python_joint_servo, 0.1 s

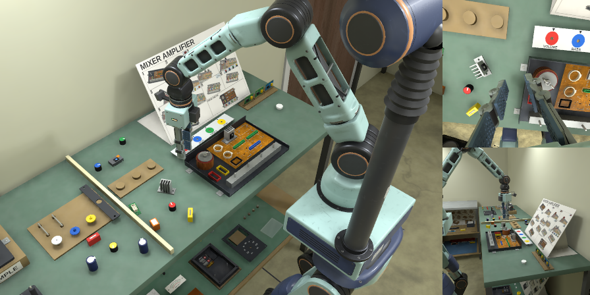R joints -21 30 -3 103 1 47 -6, 497 152 973, 1 -1 -100, 39 -92 1, 33. Torso joints 397. Base. Camera -274 790 1904, 51 -53 -68, -72 -70 1
arm.servo_j([-0.366, 0.527, -0.057, 1.795, 0.025, 0.817, -0.103])
arm.gripper.move(0.033)
torso.move(0.397)
base.move(0.000, 0.000, 0.000)

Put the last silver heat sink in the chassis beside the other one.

arm.servo_j([-0.438, 0.565, -0.023, 1.740, 0.002, 0.834, -0.080])
